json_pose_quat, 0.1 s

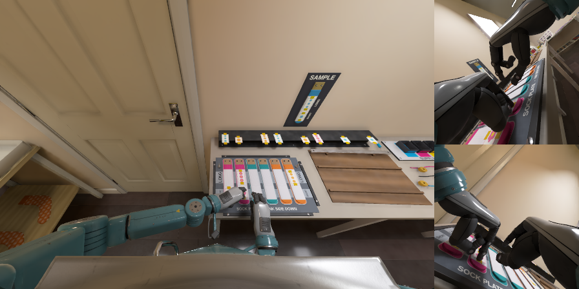R 309 -138 64, 77 1 -64, 64 -12 76, 9, tips 15 30 124, 16 64 125, 7 44 74. L 333 -105 19, 30 -51 -81, -41 70 -59, 0, tips 21 -44 80, 17 -48 125, 6 -44 75. Base. Head 0 50. Camera 111 1 627, 64 0 -77, 0 -100 0
{"right": {"position": [0.309, -0.138, 0.064], "rotation": [0.277, 0.676, 0.604, 0.319], "gripper": 0.009, "thumb": [0.015, 0.030, 0.124], "index": [0.016, 0.064, 0.125], "middle": [0.007, 0.044, 0.074]}, "left": {"position": [0.333, -0.105, 0.019], "rotation": [0.080, -0.247, 0.918, -0.299], "gripper": 0.000, "thumb": [0.021, -0.044, 0.080], "index": [0.017, -0.048, 0.125], "middle": [0.006, -0.044, 0.075]}, "base": [0.000, 0.000, 0.000], "head": [0.001, 0.872]}

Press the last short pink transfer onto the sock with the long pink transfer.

{"right": {"position": [0.311, -0.140, 0.066], "rotation": [0.278, 0.676, 0.604, 0.319], "index": [0.015, 0.065, 0.125], "middle": [0.006, 0.044, 0.073]}, "left": {"position": [0.339, -0.101, 0.030], "rotation": [0.080, -0.248, 0.919, -0.297], "middle": [0.006, -0.044, 0.074]}, "head": [0.000, 0.871]}
